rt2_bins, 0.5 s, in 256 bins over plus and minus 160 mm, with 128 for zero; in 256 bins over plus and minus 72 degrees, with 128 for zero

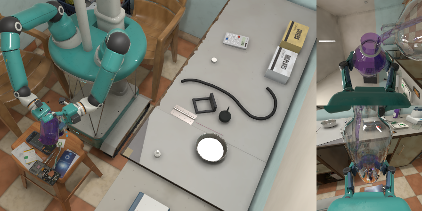R 553 200 108, 16 93 -34, 98 -17 0, 58. L 616 234 252, 93 -34 11, 16 13 -98, 69. Camera 995 888 1403, -51 -23 -83, -49 87 5

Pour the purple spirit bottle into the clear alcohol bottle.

0 128 128 128 128 128 128 128 128 128 129 130 126 128 101
